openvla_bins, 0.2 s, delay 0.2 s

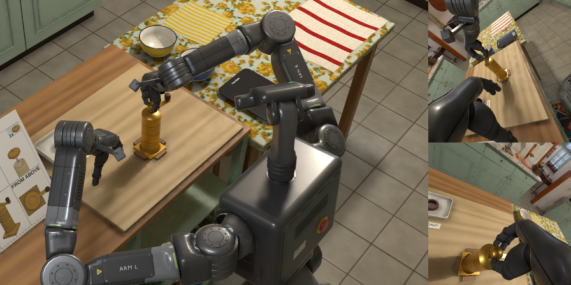R -173 -106 1981, -10 69 72, -42 -68 59, 21, tips 15 29 124, 24 65 126, 5 66 125, -10 43 56, -22 42 51. L -267 58 1766, -8 69 72, -39 64 -66, 94, tips 15 7 125, 24 -101 125, 6 -102 126, -10 -40 66, -21 -39 59. Base. Camera 1571, 9 -69 -72

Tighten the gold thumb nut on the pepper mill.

129 123 121 128 128 128 93 128 122 128 128 135 128 128 134 129 128 127 132 128 127 130 128 128 128 128 128 128 249 128 128 128 128 128 128 128 128 128 128 128 128 128 128 128 128 128 128
